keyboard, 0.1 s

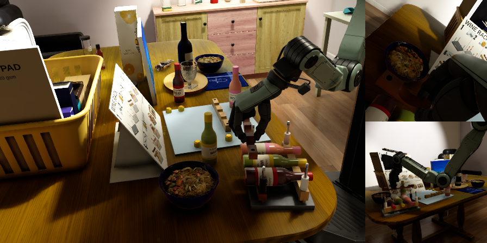R 163 495 817, -1 100 0, -100 -1 6, 17, tips 20 39 149, 31 75 150, 8 75 150, -14 51 67. Base. Camera 666, -3 47 88, 100 6 0

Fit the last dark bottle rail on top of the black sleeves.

> d1 f3 s7 x15
